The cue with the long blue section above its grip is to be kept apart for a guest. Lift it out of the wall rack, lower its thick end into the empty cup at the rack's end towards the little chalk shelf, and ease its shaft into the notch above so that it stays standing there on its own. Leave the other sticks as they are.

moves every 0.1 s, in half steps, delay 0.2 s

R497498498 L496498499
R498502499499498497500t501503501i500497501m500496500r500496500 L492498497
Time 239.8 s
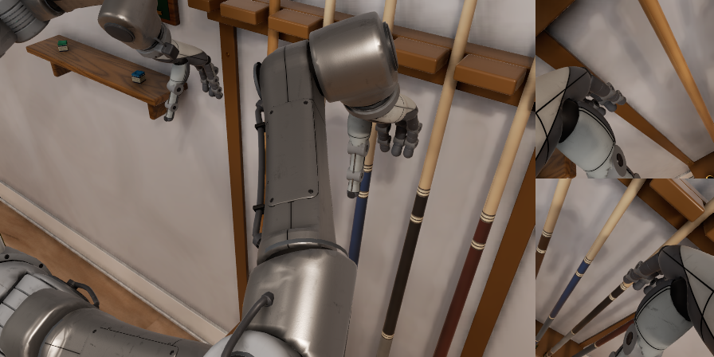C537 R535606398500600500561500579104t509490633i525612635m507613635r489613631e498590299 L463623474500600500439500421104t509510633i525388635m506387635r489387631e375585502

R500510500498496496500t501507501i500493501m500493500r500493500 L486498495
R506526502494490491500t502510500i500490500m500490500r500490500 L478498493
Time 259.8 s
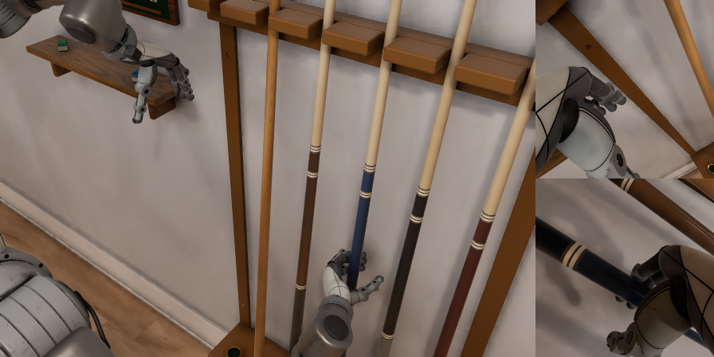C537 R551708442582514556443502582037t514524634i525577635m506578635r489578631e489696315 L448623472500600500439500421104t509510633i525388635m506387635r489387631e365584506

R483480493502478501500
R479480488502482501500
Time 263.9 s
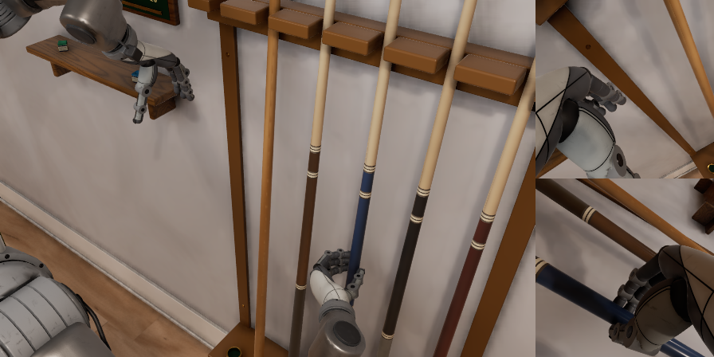C537 R541700436567515572427501568017t516533634i525567636m508566639r489567632e494683304 L449623473500600500439500421104t509510633i525388635m506387635r489387631e365584506

R497492501
hold
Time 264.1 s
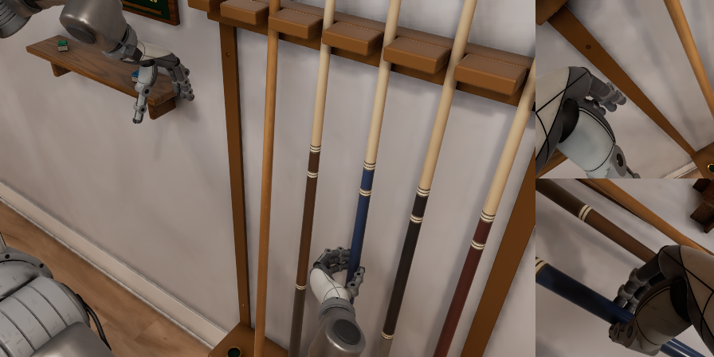C537 R541699436567515572427501568017t516533634i525567636m508566639r489567632e494682303 L448623473500600500439500421104t509510633i525388635m506387635r489387631e365584506

hold
hold
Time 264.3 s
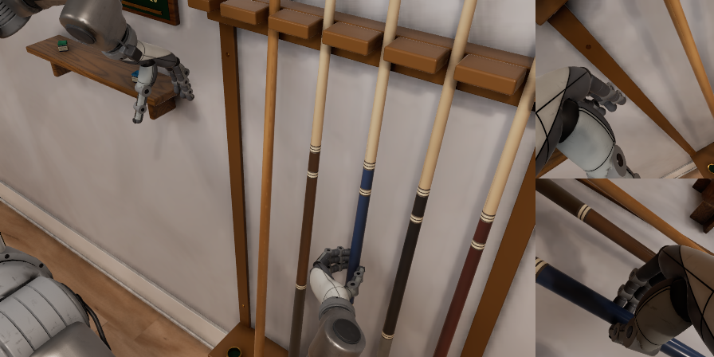C537 R541698437567515572427501568017t516533634i525567636m508566639r489567632e494682304 L448623473500600500439500421104t509510633i525388635m506387635r489387631e365584506

hold
R496494499
hold
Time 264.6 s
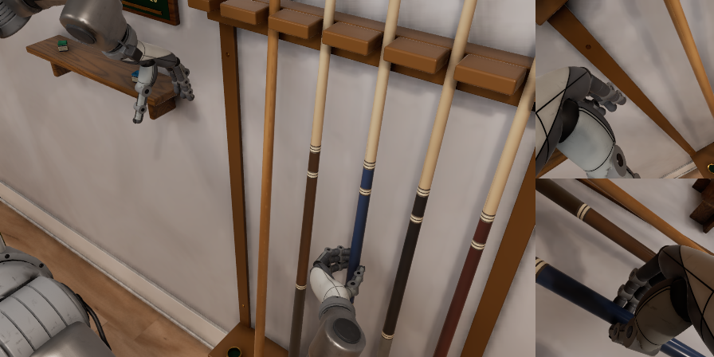C537 R541698437567515572427501568017t516533634i525567636m508566639r489567632e494682304 L448623473500600500439500421104t509510633i525388635m506387635r489387631e365584506

hold
hold
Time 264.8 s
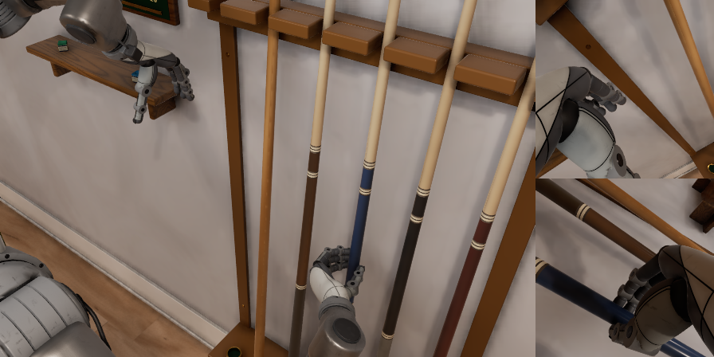C537 R541698437567515572427501568017t516533634i525567636m508566639r489567632e494682303 L448623473500600500439500421104t509510633i525388635m506387635r489387631e365584506

R498490499
R498482499
R497470501
